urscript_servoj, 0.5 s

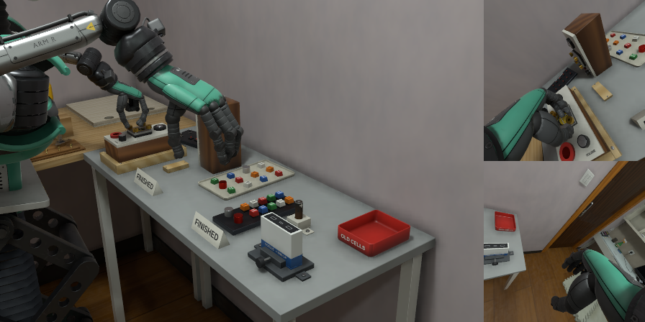R joints 83 138 -53 139 90 -74 47, 261 -479 343, 1 -1 -100, 77 -63 1, 60, tips 15 9 124, 21 84 125, 4 84 125, -12 85 122, -27 87 109. L joints 84 100 -94 136 51 -52 55, 393 338 131, -1 -1 -100, -100 -8 1, 24, tips 15 -27 124, 24 -66 125, 6 -66 125, -10 -41 66, -22 -38 59. Torso joints 263. Base. Camera -43 -1186 645, 43 82 -39, 88 -47 -3
servoj([1.4533, 2.4048, -0.9293, 2.4288, 1.5735, -1.2964, 0.8288]) # right
rq_move(96) # right
set_thumb([0.015, 0.009, 0.124]) # right
set_index([0.021, 0.084, 0.125]) # right
set_middle([0.004, 0.084, 0.125]) # right
set_ring([-0.012, 0.085, 0.122]) # right
set_little([-0.027, 0.087, 0.109]) # right
servoj([1.4590, 1.7479, -1.6403, 2.3703, 0.8817, -0.9077, 0.9516]) # left
rq_move(192) # left
set_thumb([0.015, -0.027, 0.124]) # left
set_index([0.024, -0.066, 0.125]) # left
set_middle([0.006, -0.066, 0.125]) # left
set_ring([-0.010, -0.041, 0.066]) # left
set_little([-0.022, -0.038, 0.059]) # left
set_torso([0.263])
set_base([0.000, 0.000, 0.0000])

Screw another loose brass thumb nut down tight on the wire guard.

servoj([1.4499, 2.4042, -0.9394, 2.4321, 1.5648, -1.2896, 0.8329]) # right
rq_move(94) # right
set_index([0.021, 0.085, 0.126]) # right
set_middle([0.004, 0.085, 0.125]) # right
servoj([1.5977, 1.3554, -1.7628, 2.3009, 0.8240, -1.7100, 2.0947]) # left
rq_move(191) # left
set_thumb([0.015, -0.028, 0.124]) # left
set_little([-0.021, -0.038, 0.059]) # left
set_torso([0.266])
